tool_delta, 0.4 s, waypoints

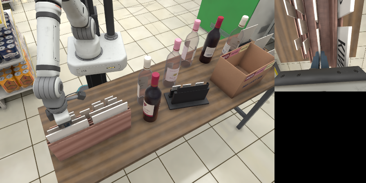R -262 673 383, 0 100 0, 48 0 -88, 4. Camera 822, 2 77 64, 100 -2 0

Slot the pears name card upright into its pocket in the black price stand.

R518508411488494501496
